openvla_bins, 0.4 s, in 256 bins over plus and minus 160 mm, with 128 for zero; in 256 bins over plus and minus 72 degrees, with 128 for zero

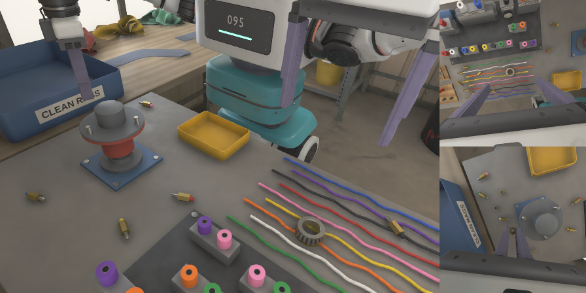R -302 -124 663, -2 79 62, 46 56 -69, 16. L 153 -44 395, -2 79 62, -77 -40 49, 128. Base. Camera 1326, 2 -79 -62

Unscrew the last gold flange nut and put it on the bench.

94 137 144 127 184 173 0 128 128 128 128 128 128 255 128 128 128
